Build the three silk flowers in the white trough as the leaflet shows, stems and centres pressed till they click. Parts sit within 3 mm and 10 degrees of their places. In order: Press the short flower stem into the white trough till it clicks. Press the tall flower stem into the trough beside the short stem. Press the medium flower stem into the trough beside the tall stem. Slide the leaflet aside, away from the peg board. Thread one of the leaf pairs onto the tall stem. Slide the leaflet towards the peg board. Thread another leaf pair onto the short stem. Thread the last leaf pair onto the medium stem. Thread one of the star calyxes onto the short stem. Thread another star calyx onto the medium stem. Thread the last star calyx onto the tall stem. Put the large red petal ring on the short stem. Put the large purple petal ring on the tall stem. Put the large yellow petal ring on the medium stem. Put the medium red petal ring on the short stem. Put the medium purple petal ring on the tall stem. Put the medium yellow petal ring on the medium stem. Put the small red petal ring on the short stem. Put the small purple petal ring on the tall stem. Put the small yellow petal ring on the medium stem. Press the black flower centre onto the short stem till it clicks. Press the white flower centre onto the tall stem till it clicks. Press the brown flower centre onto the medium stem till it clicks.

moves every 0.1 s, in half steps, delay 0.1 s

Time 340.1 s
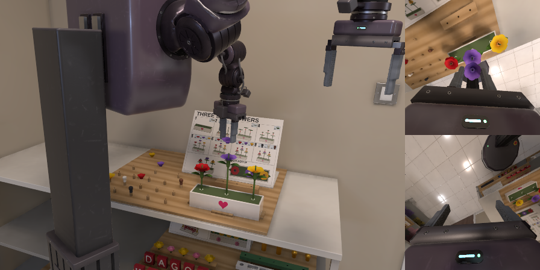C518 R582527414499600500430500572110e526449363 L528589517500600501564501424039e471491554

hold
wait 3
L502510508
L509522514
L507534508
L501540504
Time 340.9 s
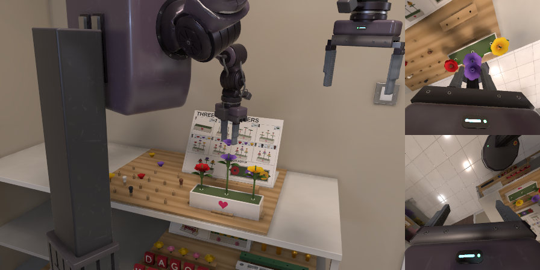C518 R582527414500600500430500572110e526449363 L530594519500600501564501423039e473494554

L496532501
L496520499
L496512499
L496510499
hold
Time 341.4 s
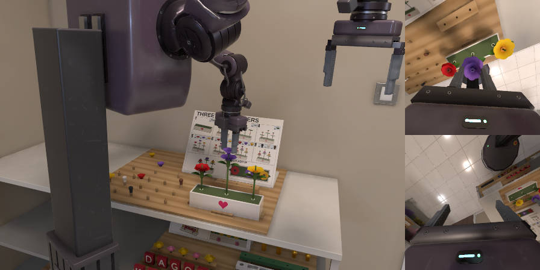C518 R582527414500600500430500572110e526449363 L530600519500600501564501423039e474497553

L498500501
hold
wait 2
L496506499
L496514499
L498514501
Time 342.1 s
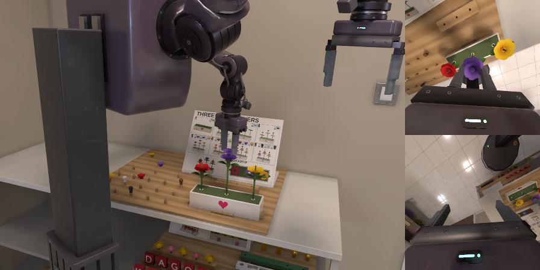C518 R582527414499600500430500572110e526449363 L530601519500600501564501423039e474498553

L498512501500500500519
hold
hold
hold
hold
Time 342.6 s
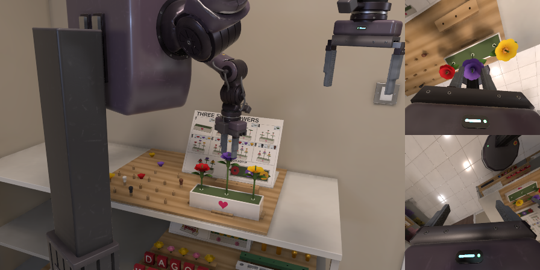C518 R582527414499600500430500572110e526449363 L530603519500600501564501423047e474499553

hold
hold
hold
L496498501
L496494501
L495486504
